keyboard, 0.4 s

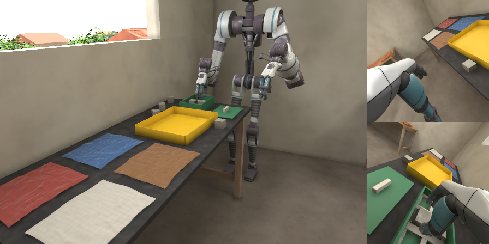R 127 469 1814, 0 100 0, -45 0 -89, 63, tips 21 16 153, 30 99 155, 6 100 155. L 453 352 1390, 0 100 0, 53 0 85, 119, tips 21 13 152, 30 -130 154, 6 -130 154. Base. Camera 565, -1 35 94, 100 3 0

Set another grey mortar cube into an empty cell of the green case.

R> a9 r9 w6 e4
